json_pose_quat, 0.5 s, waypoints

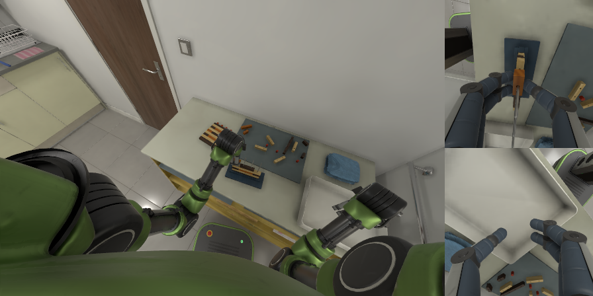R 330 -447 156, 0 0 -100, -54 84 0, 35, tips 0 -27 146, 12 25 147, -12 25 147. L 461 16 150, -5 -11 -99, 99 -16 -4, 12, tips 0 14 145, 12 -15 147, -12 -15 147. Base. Camera 101 13 801, 53 12 -84, 21 -98 0
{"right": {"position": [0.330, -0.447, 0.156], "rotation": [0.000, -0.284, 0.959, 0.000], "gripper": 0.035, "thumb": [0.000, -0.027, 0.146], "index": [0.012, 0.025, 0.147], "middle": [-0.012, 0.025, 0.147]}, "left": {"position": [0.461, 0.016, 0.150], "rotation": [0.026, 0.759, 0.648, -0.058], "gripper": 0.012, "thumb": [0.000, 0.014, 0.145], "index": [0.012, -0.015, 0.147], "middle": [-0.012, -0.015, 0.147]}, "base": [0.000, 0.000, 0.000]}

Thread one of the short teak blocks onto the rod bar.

{"right": {"rotation": [0.000, -0.283, 0.959, -0.001], "index": [0.012, 0.026, 0.147], "middle": [-0.012, 0.025, 0.146]}, "left": {"position": [0.461, 0.017, 0.114], "rotation": [0.029, 0.759, 0.647, -0.056], "gripper": 0.014, "thumb": [0.000, 0.015, 0.145], "index": [0.012, -0.017, 0.147], "middle": [-0.012, -0.016, 0.147]}}
